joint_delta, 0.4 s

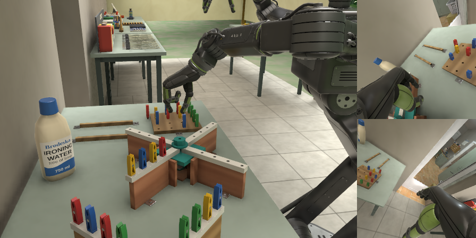R joints 100 80 -47 114 -87 108 -148, 353 -382 383, 0 0 -100, 100 0 0, 96, tips 15 -12 123, 21 106 124, 4 106 125, -13 107 122, -28 104 102. L joints 106 49 -110 112 61 -59 65, 525 180 138, 3 1 -100, -99 14 -3, 10, tips 15 -29 124, 15 -65 126, 7 -42 72, -10 -41 64, -21 -39 58. Torso joints 426. Base. Camera 506 1062 464, 1 -93 -38, -100 -2 0

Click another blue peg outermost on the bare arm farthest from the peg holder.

R501499502500501502501500t500500500 L449265521460456316840501t500500500i499500500m500499501r500501502l501500501 T499 B500500500
